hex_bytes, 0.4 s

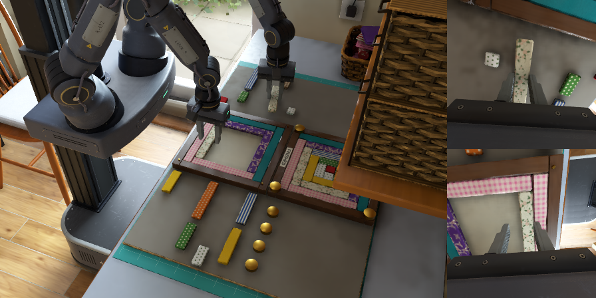R -47 909 970, 0 100 0, -93 0 37, 40. L 156 918 1172, 1 100 0, -98 1 20, 24. Camera 1716, -1 70 71, 100 1 0

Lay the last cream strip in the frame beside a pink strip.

BA95D571A800800800A1CAEE98C6BB7FA804444FED
